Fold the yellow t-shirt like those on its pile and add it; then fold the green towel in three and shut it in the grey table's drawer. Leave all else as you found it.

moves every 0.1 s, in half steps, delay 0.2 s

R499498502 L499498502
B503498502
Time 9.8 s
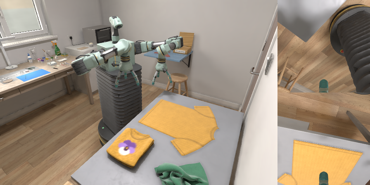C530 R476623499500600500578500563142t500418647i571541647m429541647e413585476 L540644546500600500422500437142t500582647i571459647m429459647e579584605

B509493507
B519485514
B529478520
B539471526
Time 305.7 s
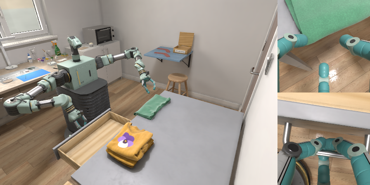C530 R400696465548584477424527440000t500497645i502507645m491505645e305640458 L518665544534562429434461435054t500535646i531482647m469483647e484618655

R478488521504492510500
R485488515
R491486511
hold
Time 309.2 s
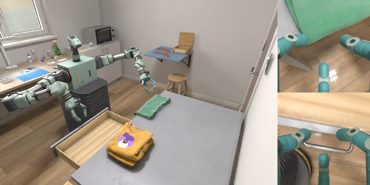C530 R398675469545587480425525439044t500470646i526515647m474515647e306634457 L518665544534561429434461435054t500535646i531482647m469483647e484618655

R605450524495488487500t500497500i503502500m497502500
R608458526494488484500i502501500m498501500
R606470527494488484500
R602482526495488485500
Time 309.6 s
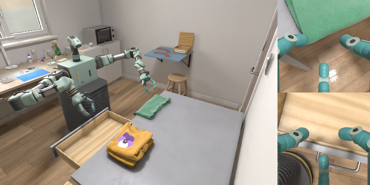C530 R412665472552583481431528433051t500467646i529517647m471517647e319630454 L518665544534561429435461435054t500535646i531482647m469483647e484618654

R598492524497488486500
R597496523497490486500
R595500522497490486500
R596500525495488485500
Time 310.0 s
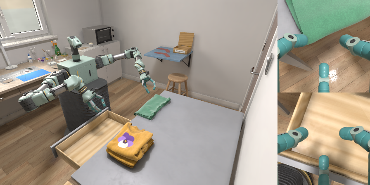C530 R432661477561577483440532427053t500465646i530517647m470517647e335630453 L518665544534561429434461435054t500535646i531482647m469483647e484618655

R598502526497488486500e575516508
R600504525497488486500
R600504525497488486500
R602508526495488485500
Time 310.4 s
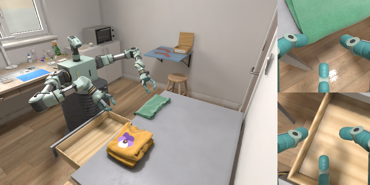C530 R449662481568572486447535423053t500465646i530517647m470517647e348632454 L518665544534561429434461435054t500535646i531482647m469483647e484618655

R604510526495488485500
R607512525498488484500
R600514525497490486500
R570510519498492488500
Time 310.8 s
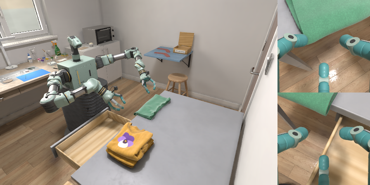C530 R468664486574566490456538418054t500465646i530517647m470517647e362636457 L518665544534561429435461435054t500535646i531482647m469483647e484618655

R535504510
hold
hold
hold
